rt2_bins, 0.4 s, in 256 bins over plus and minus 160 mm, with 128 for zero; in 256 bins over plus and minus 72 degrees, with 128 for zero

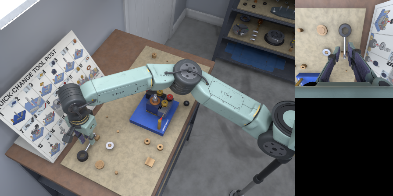R 809 275 74, -1 -1 -100, 100 6 -1, 22. Base. Camera 421 551 906, 28 -53 -80, -87 -48 1

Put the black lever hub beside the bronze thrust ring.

0 129 129 118 128 128 128 208 128 128 128
